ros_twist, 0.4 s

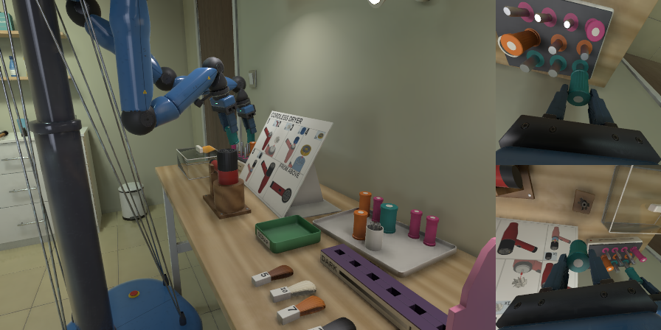R 405 -199 212, 29 1 -96, 9 100 4, 39. L 682 -15 153, 26 -7 -96, 27 96 0, 39. Base. Camera -322 -1091 377, 65 71 -26, 73 -68 -3

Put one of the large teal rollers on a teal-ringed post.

right_twist: {linear: {x: 0.000, y: 0.000, z: 0.000}, angular: {x: 0.00, y: 0.00, z: 0.00}}
right_gripper: {position: 0.036}
left_twist: {linear: {x: -0.001, y: 0.001, z: -0.086}, angular: {x: 0.00, y: 0.00, z: 0.00}}
left_gripper: {position: 0.035}
cmd_vel: {linear: {x: 0.000, y: 0.000}, angular: {z: 0.000}}
